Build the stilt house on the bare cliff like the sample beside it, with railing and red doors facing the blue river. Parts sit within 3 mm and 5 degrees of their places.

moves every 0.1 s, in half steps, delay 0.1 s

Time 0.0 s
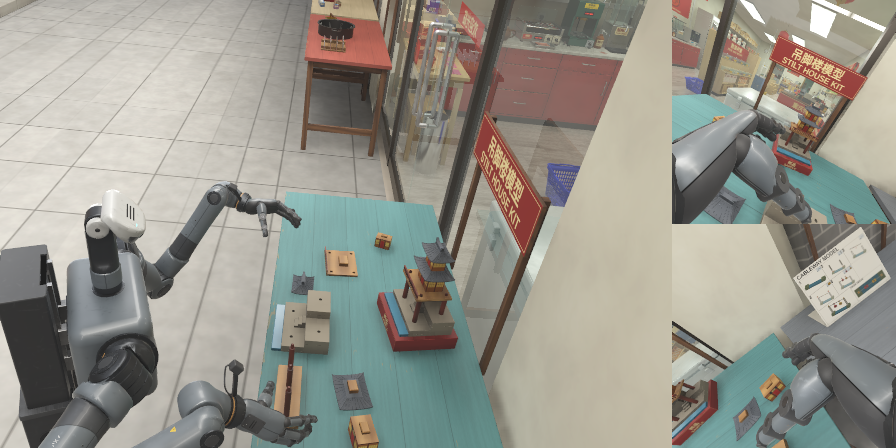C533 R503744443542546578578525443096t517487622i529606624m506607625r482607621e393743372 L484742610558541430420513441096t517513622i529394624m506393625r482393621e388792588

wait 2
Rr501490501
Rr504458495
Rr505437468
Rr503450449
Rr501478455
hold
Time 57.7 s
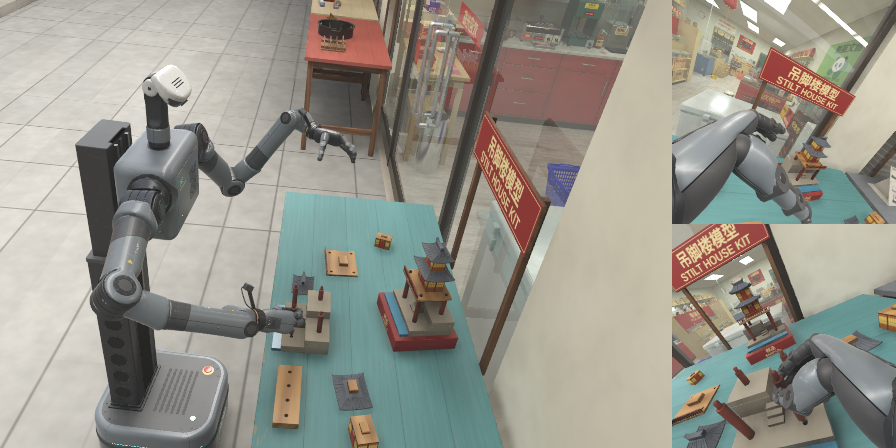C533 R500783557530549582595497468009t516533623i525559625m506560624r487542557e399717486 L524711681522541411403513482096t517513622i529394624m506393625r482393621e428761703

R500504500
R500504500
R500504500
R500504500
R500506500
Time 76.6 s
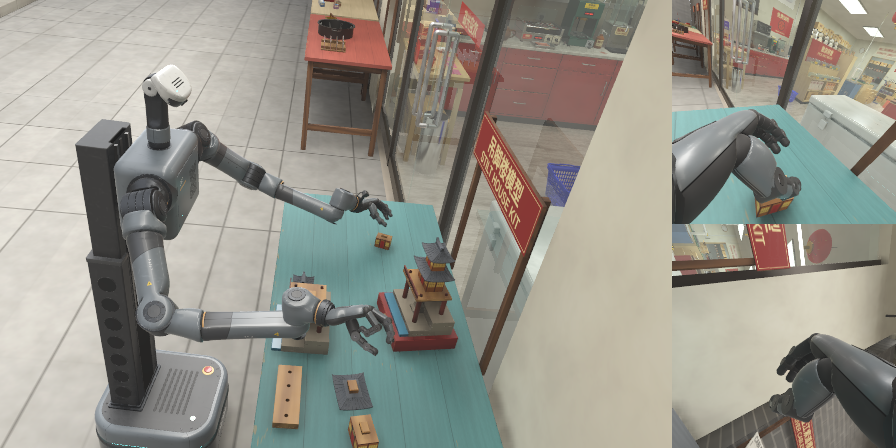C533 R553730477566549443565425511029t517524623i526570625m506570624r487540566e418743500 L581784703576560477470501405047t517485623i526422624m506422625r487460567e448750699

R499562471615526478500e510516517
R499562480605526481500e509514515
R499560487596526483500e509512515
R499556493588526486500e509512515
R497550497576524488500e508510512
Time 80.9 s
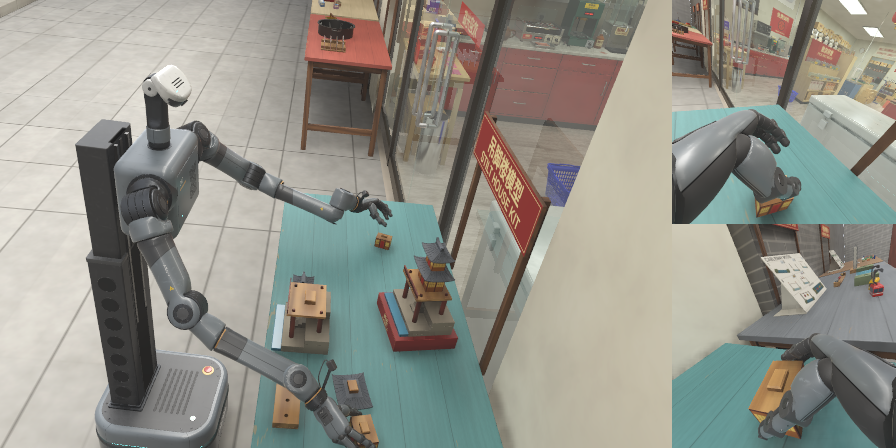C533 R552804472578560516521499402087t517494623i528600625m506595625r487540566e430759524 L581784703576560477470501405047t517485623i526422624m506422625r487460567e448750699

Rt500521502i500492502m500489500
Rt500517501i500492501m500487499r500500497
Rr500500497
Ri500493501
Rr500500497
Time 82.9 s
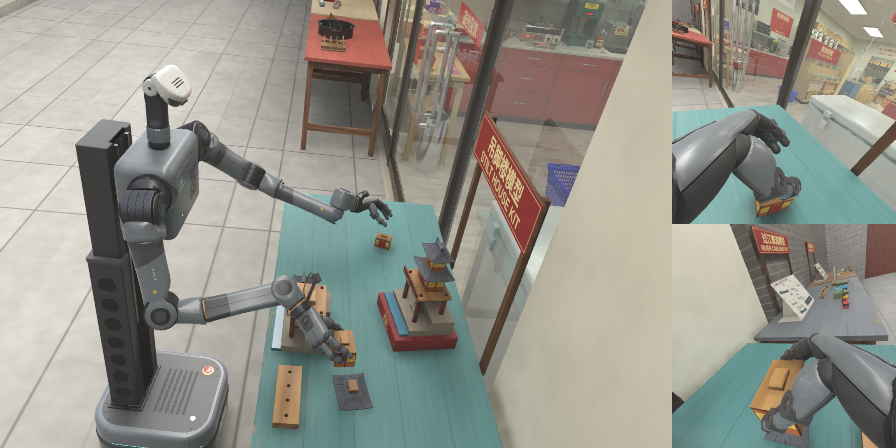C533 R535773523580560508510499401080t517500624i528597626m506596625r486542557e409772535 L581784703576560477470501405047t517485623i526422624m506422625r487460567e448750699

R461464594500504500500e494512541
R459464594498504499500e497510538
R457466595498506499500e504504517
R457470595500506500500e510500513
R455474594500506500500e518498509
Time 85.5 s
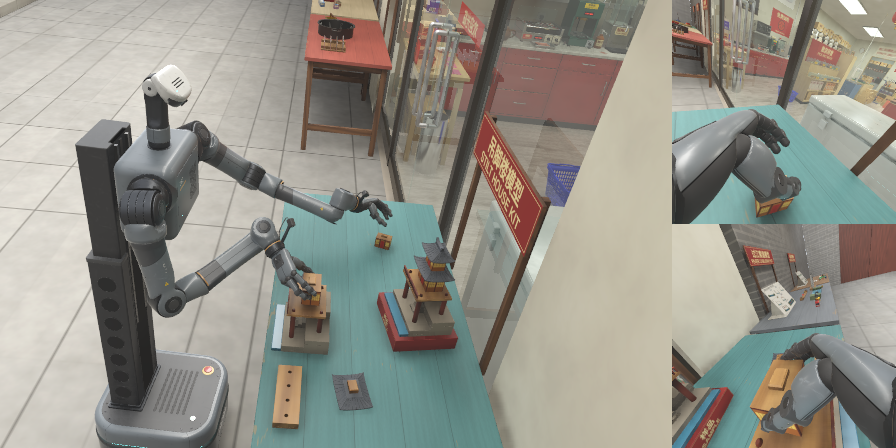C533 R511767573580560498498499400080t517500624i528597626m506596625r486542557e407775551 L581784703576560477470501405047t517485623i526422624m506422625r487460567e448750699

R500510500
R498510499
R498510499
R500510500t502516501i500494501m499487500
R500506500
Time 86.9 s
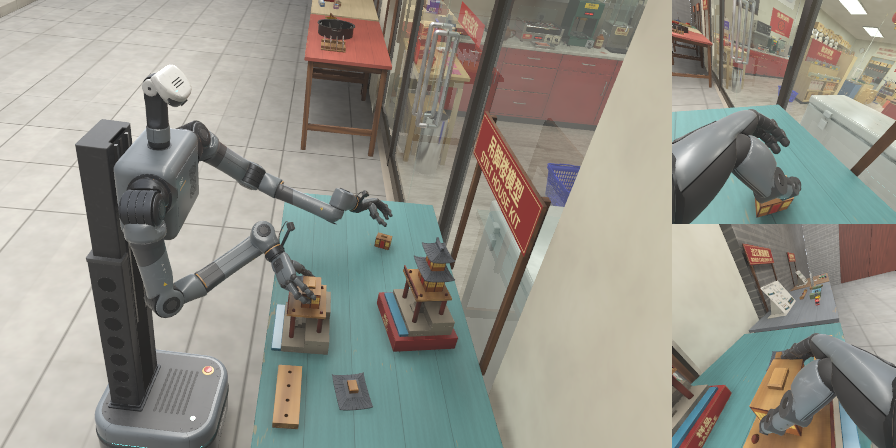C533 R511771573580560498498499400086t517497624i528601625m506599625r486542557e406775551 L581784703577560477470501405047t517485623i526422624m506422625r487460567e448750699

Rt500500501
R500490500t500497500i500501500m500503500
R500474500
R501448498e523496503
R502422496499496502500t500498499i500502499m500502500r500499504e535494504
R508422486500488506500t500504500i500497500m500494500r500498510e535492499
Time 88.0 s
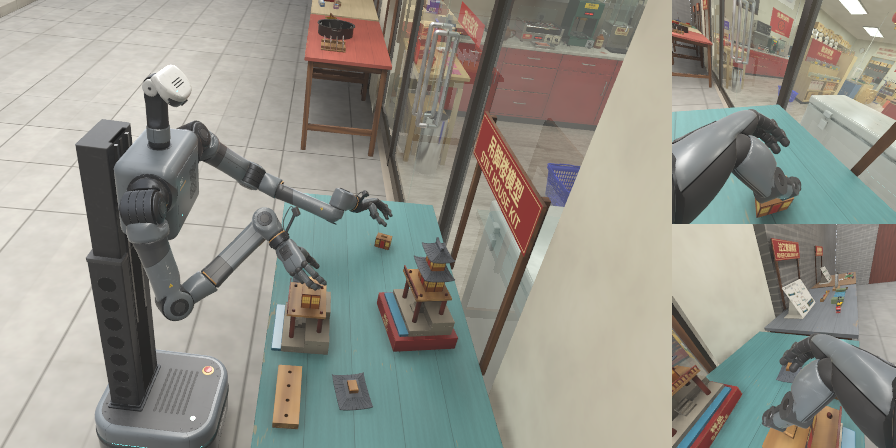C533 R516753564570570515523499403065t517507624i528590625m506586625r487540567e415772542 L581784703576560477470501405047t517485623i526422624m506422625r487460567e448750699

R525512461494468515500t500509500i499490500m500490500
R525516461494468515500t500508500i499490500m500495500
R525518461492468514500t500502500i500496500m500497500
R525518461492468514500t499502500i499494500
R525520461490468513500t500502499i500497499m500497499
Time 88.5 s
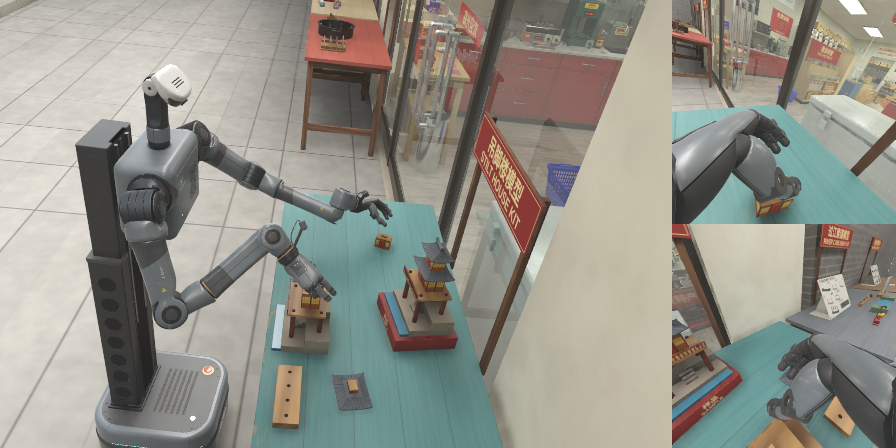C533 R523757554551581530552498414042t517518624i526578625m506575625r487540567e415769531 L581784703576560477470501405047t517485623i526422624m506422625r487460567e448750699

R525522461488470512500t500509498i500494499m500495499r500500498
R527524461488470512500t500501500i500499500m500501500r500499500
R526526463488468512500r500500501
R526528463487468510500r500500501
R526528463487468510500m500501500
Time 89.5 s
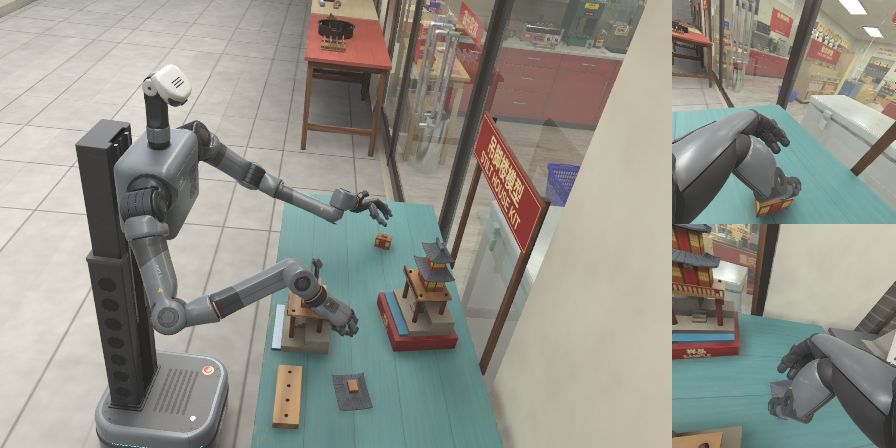C533 R535772534514595528591499458038t517520624i526574625m506574624r487540567e421757515 L581784703576560477470501405047t517485623i526422624m506422625r487460567e448750699

R523538464483468504500
R523538464484468502500
R523540464484468502500
R523542464482470501500
R523548464482470501500
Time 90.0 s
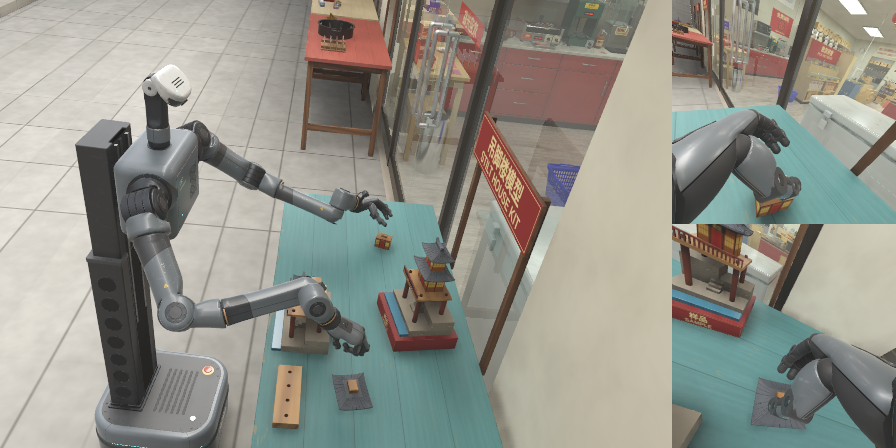C533 R542783523502599515599499488038t517520624i526574625m506574624r487540567e427750511 L581784703577560477470501405047t517485623i526422624m506422625r487460567e448750699

R523552466483470499500
R521556470484470498500
R516552476488476497500
R509542484493486497500
R503526493496494498500
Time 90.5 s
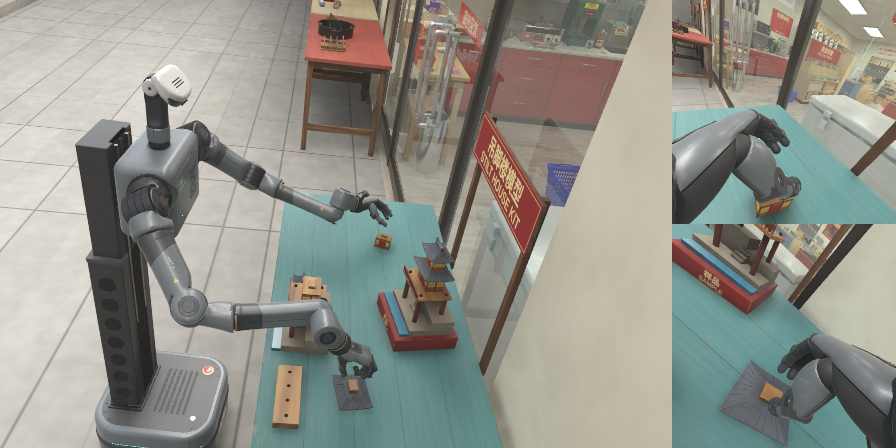C533 R547797514500600500599500515038t517520624i526574625m506574624r487540567e434746513 L581784703576560477470501405047t517485623i526422624m506422625r487460567e448750699

R501510498
hold
R499500502
hold
hold
R499510502
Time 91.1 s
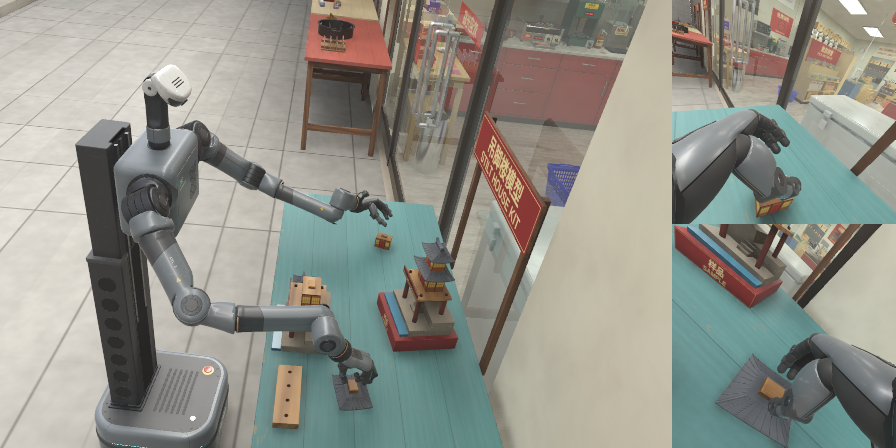C533 R548801513501600499598500518038t517520624i526574625m506574624r487540567e435747514 L581784703576560477470501405047t517485623i526422624m506422625r487460567e448750699

R497522501t500503500i500496500m500498500
R498528499t500506500i499494500m500495500
R501526498i499494500
R500514500t500505500i499494500m500495500
Rt500504500i499494500m500495500
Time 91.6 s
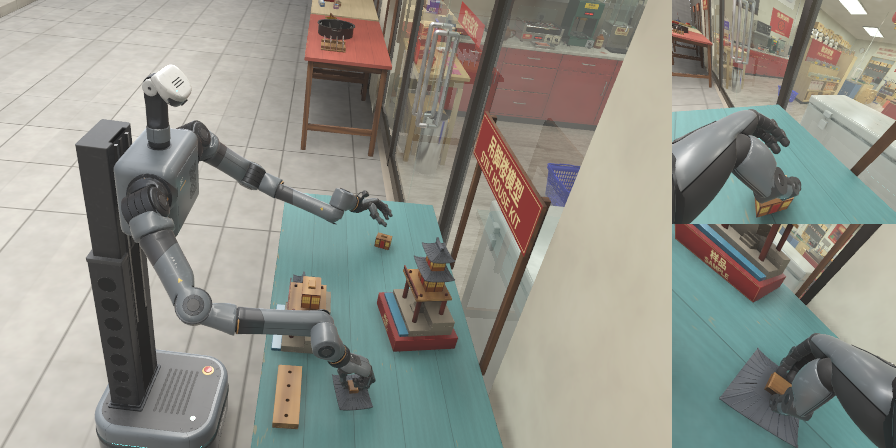C533 R548807513500600499598500518027t517525624i525568625m506570624r487540567e436748515 L581784703576560477470501405047t517485623i526422624m506422625r487460567e448750699

Rt500504500i499494500m500495500
Rt500499499i500499499m500495500
Rt500503499i500496499m500499500
Rt501511498i499494499m500498499r500500499
Rt502519496i499491498m500495498r500500497
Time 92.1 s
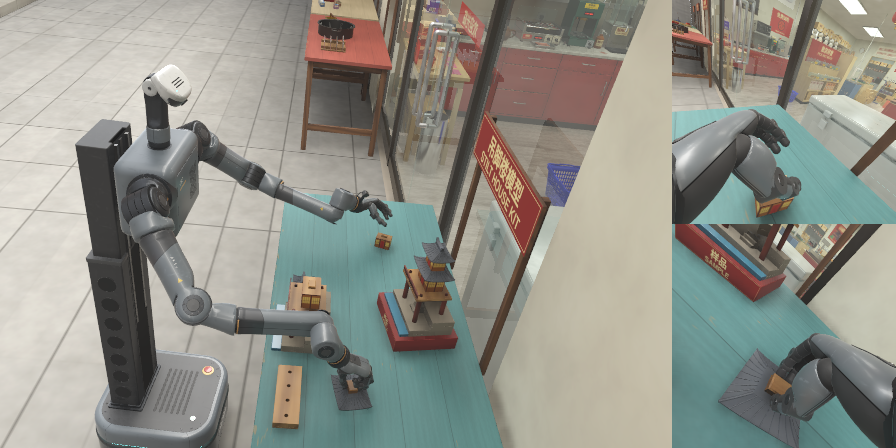C533 R548807513500600499598500518023t516526624i525564625m506565625r487540567e436748515 L581784703576560477470501405047t517485623i526422624m506422625r487460567e448750699

Rt502523494i499488497m500492497
Rt503521494i499488496r500500497
Rt503521494i499487496m500491497r500500497
Rr500500497
Rm500491496r500500497
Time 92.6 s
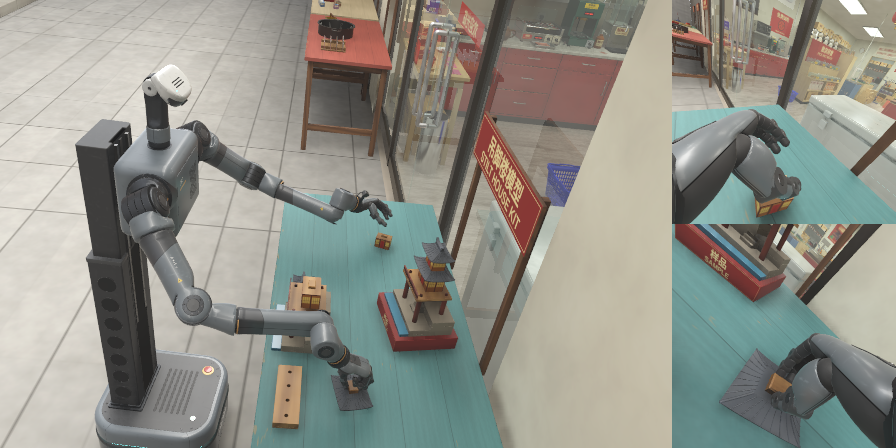C533 R548807513501600499598500518021t516527624i525564625m506565625r487540562e436748515 L581784703576560477470501405047t517485623i526422624m506422625r487460567e448750699

R500496500
R500482500r500501497
R500460500
R496432505
R492408514r500501499e487478469
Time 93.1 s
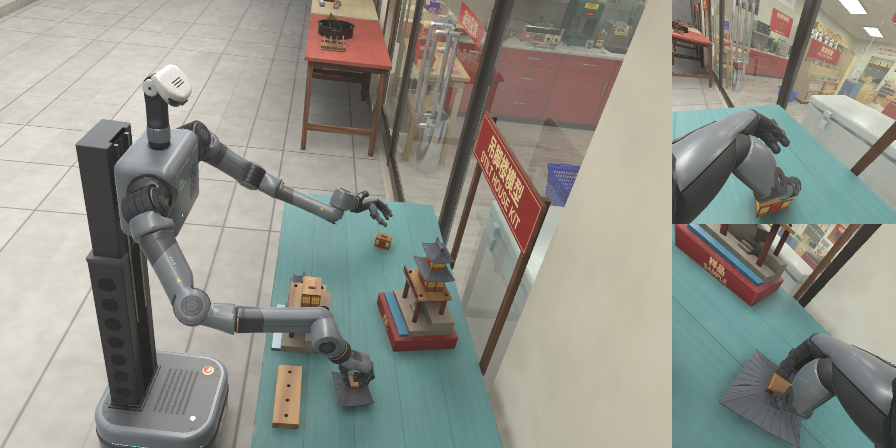C533 R548801513501600499598500518021t516527624i525564625m506565624r487541558e435747514 L581784703576560477470501405047t517485623i526422624m506422625r487460567e448750699

R485400526500502500500
R476402538
R469408550499504502500
R464414561499506502500
R459422568502506501500
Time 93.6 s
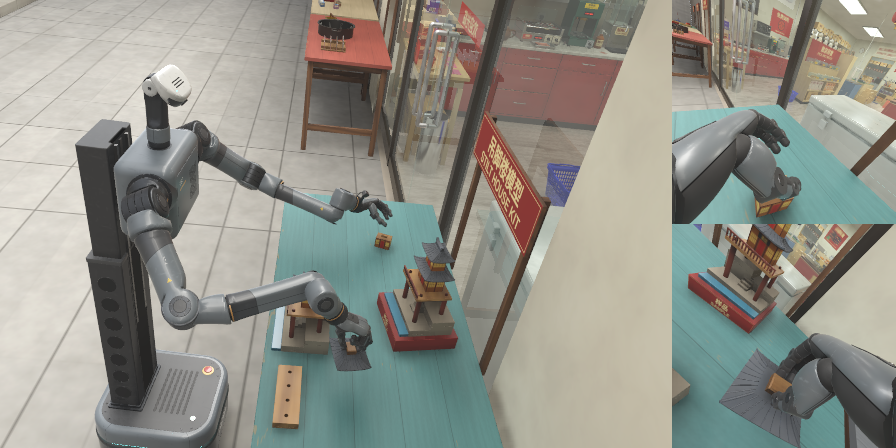C533 R542775524501600498599499515021t516527624i525564625m506565624r487542557e431743507 L581784703577560477470501405047t517485623i526422624m506422625r487460567e448750699

R455430572502506501500
R453436576500506500500
R452442580500508500500
R450450585501508503500
R448456589501508503500
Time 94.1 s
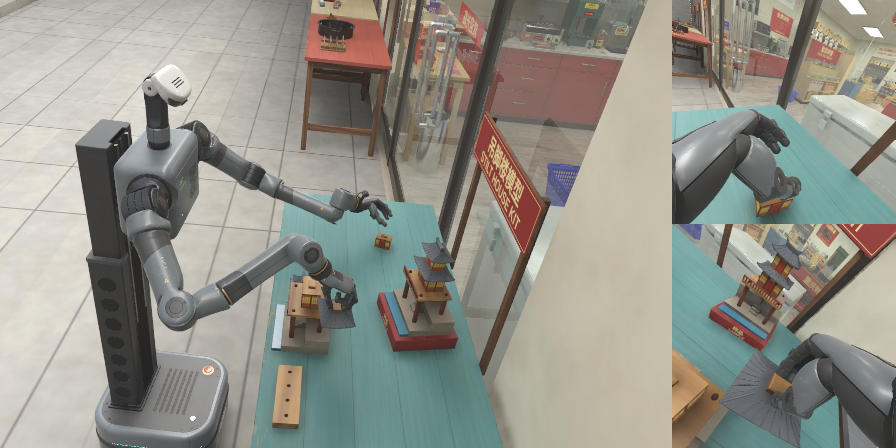C533 R528755547501600499600499507021t516527624i525564625m506565624r487542557e429744506 L581784703577560477470501405047t517485623i526422624m506422625r487460567e448750699

R447464591500508500500
R446474590500506500500
R450494585499506502500
R456514575499506502500
R473528545502504501500
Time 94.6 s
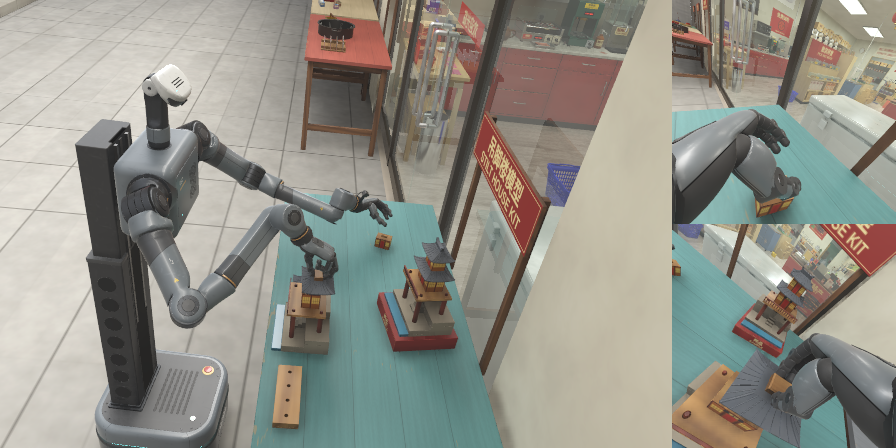C533 R514752570502600498600498500020t516527624i525564625m506565624r487542557e434747513 L581784703577560477470501405047t517485623i526422624m506422625r487460567e448750699

R489532517502502501500
R498520504
hold
hold
hold
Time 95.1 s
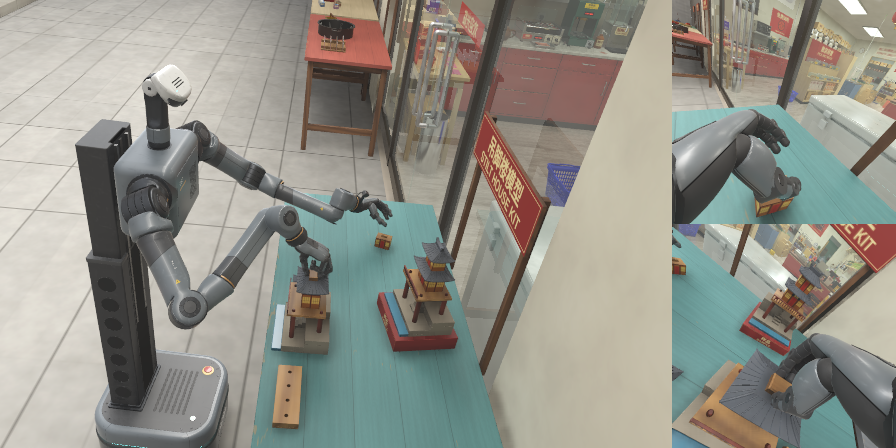C533 R513756572501600499600499499020t516527624i525564625m506565624r487542557e432749514 L581784703576560477470501405047t517485623i526422624m506422625r487460567e448750699

R498502499
R499506497504504500500
R499506497
R500504500
R499504502
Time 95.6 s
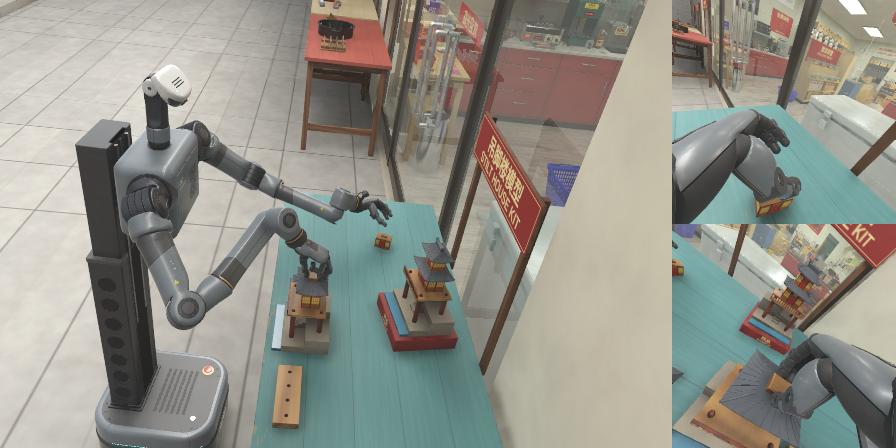C533 R513757572501600501600499497020t516527624i525564625m506565624r487542557e431750514 L581784703576560477470501405047t517485623i526422624m506422625r487460567e448750699

R499506502t504522493m500492497r500501499
R500504500
R498504499
R498506499
R498508499
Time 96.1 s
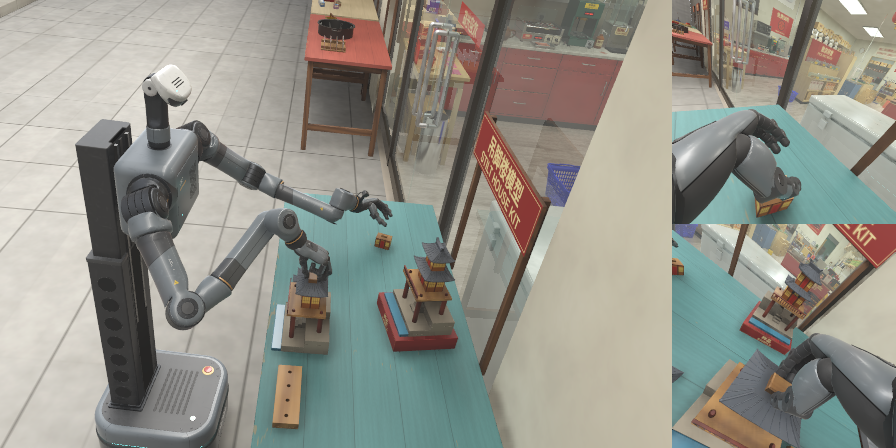C533 R513759572501600501600499497020t517527624i525564625m506565624r486543556e431750514 L581784703576560477470501405047t517485623i526422624m506422625r487460567e448750699

R500508500
R500506500
R500504500
hold
hold
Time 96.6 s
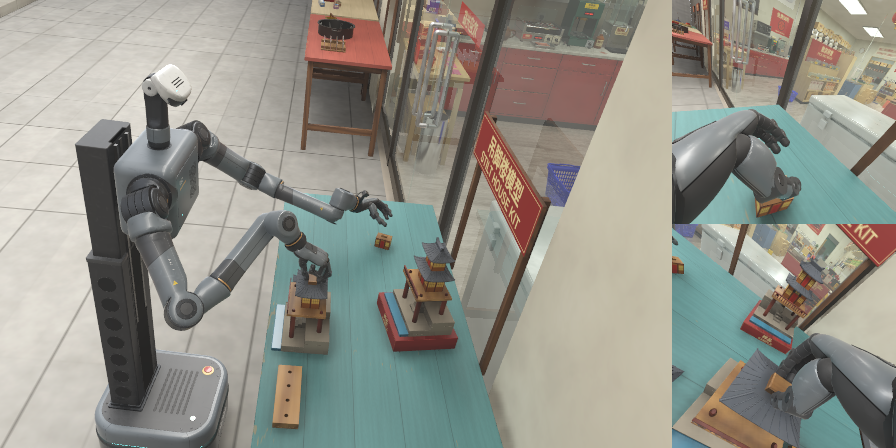C533 R513760572502600501600498497020t517528624i525564625m506565624r486543556e430751514 L581784703577560477470501405047t517485623i526422624m506422625r487460567e448750699

Rt501511497i499493498m500496498
Rt500499500i500499500m500499500
Ri500501500m500501500
Rt500499500i500502500m500502500
Rt500499500i500503500m500503500
Rt500498500i500503500m500503500
Rt500495500i501509500m500505500r500499504
Rt500496500i501509499r500497506
Rt500498500i501509499r500498507
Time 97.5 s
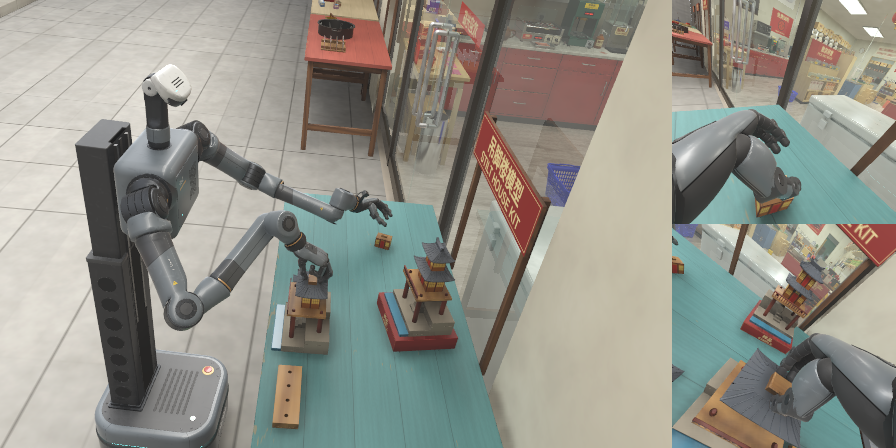C533 R513760572502600501600498497032t517522624i526570625m506571624r487542559e430751514 L581784703577560477470501405047t517485623i526422624m506422625r487460567e448750699

Ri500501500r500499505
R500492500t500498500i500500501m500504501r500500504 L500504500t500504501i500497501m500496500
R500474500i500499500m500505501 L500514500
R501458487506502500500m500503500 L500526500t500503500
R504452465517506501500r500500501 L498538499i500499500
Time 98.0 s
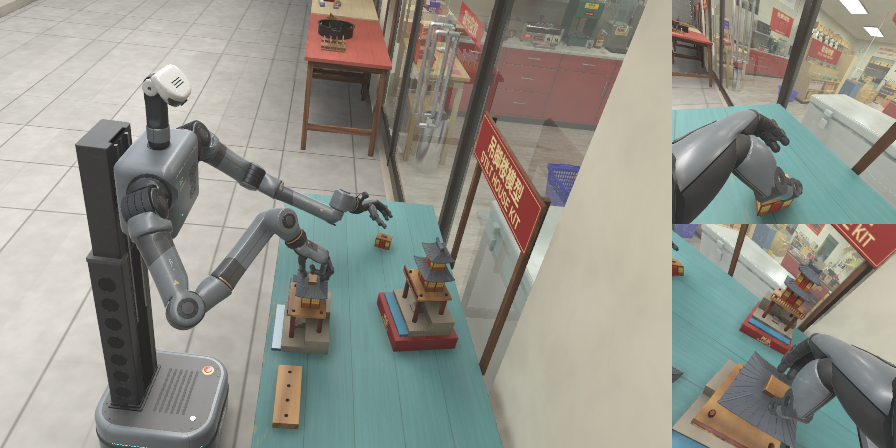C533 R513756572502600501600499497039t516520624i526574625m506575625r487540566e431750514 L581786703576560477470501405053t516488624i527419625m506418625r487460567e448750698

R507458447527510498500m500499500 L498540499
R507472436533512499500 L498528499500502500500
R507482430536512497500 L498514499
R507488430534512497500 L499508502
R507492431534512497500 L500502500
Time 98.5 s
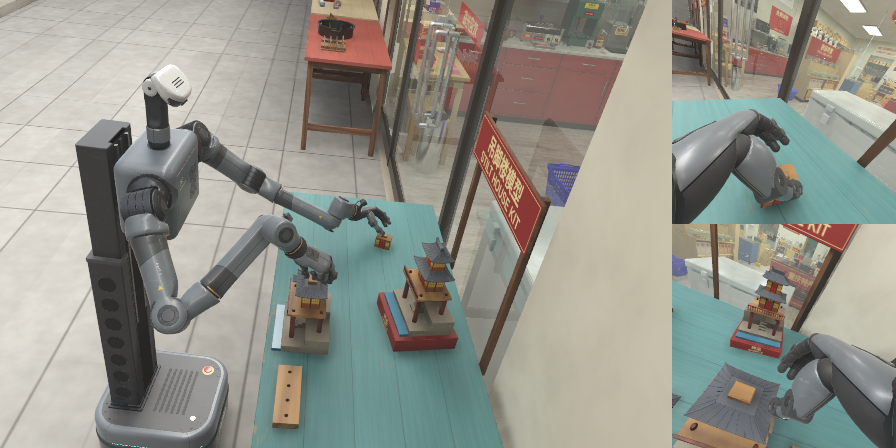C533 R514748557505596529599499487039t516519624i526574624m506574625r487540567e422752510 L581794703576560476469501405054t516489623i527418625m506418625r487460567e449752695

R507496431535512495500
R507498431534512492500
R507498431534514492500
R508500434534514492500
R508500434534512492500
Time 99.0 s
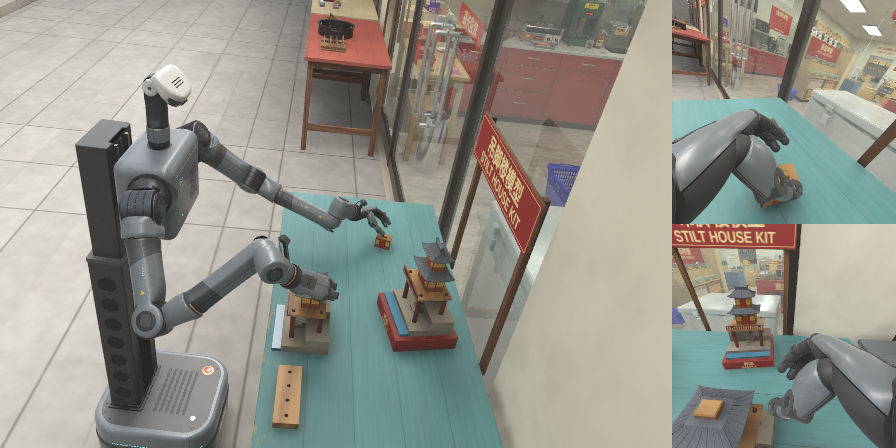C533 R517746539515581557597499476039t516519624i526574624m506574625r487540567e411759512 L581794703576560476469501405054t516489623i527418625m506418625r487460567e449752695

R507502436532512491500
R505502440530512491500
R505502450525510493500
R504502465518506494500
R501502481509504495500
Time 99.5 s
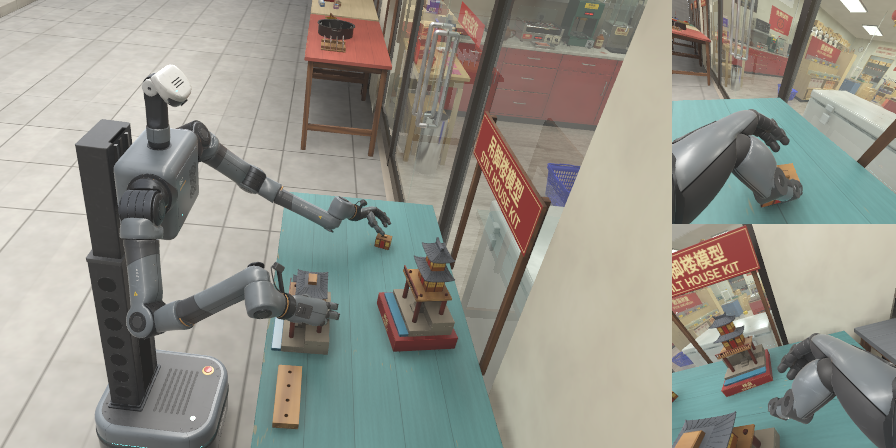C533 R519746524527561575594499466039t516519624i526574624m506574625r487540567e406763516 L581794703576560476469501405054t516489623i527418625m506418625r487460567e449752695

R500500494503502499500
hold
hold
hold
L500510500
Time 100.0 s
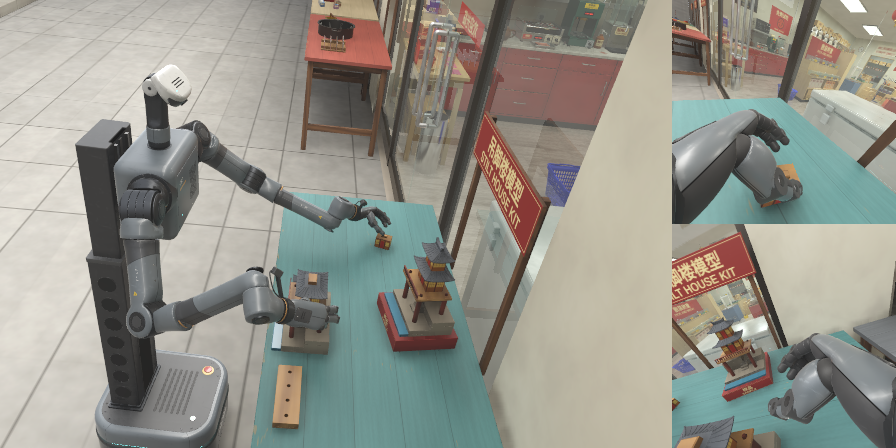C533 R519746522529558576594499465039t516519624i526574624m506574625r487540567e406763517 L581794703576560476469501405054t516489623i527418625m506418625r487460567e449752695

L500520500498500499500
L500528500
L500532500
L500534500
L500532500t500497500i500502500m500503500
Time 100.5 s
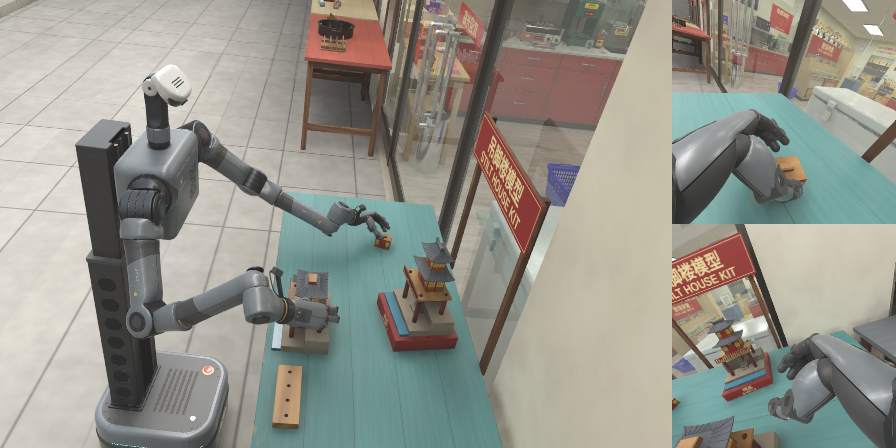C533 R519746523529558576594499465039t516519624i526574624m506574625r487540567e406763517 L581801703576560475469500405054t516489623i527418625m506418625r487460567e450752692

L500528500t500495500i500505500m500505500
L500524500t500495500m500505500
L500512500t500495500i500505500m500505500
Lt500496500i499506500m500505500
Lt500496500i499506500m500505500
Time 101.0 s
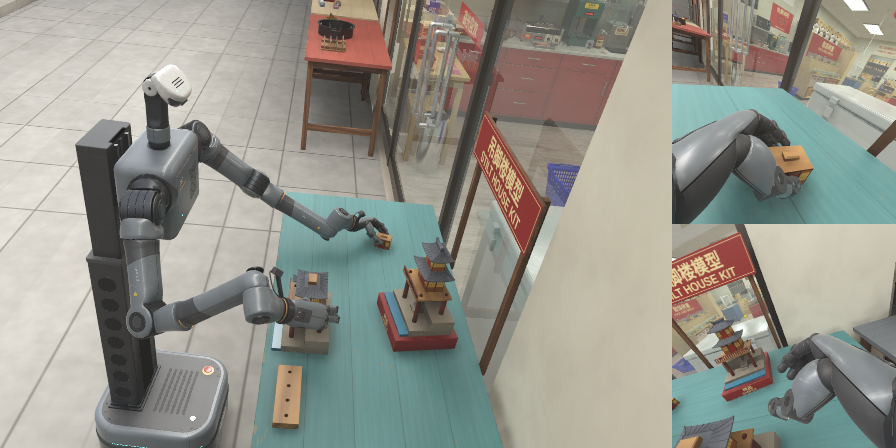C533 R519746522529558576594499465039t516519624i526574624m506574625r487540567e406763517 L581807702576560475469500405042t517483624i526424625m506424625r487460567e453751687

Lt500501500i499507500m500505500
Lt501496499i500503499m500502499
Lt501487498i500505498m500504498r500500498
Lt502478496i499507498m500506498r500500497
Li499509498m500507498r500500497
